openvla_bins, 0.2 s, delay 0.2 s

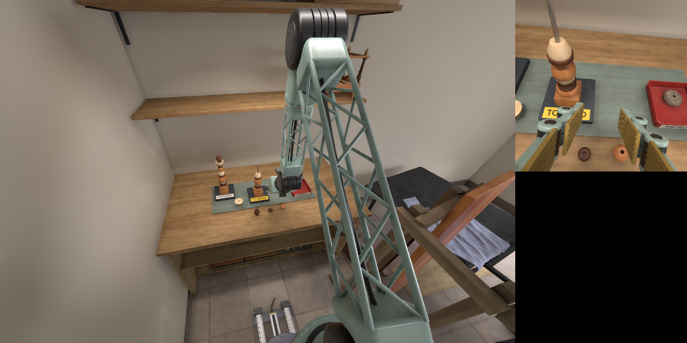R 104 103 1071, -8 19 98, 99 -7 10, 59. Base. Camera 934, 0 -78 -63

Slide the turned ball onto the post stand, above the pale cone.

144 152 140 129 131 130 85 128 128 128
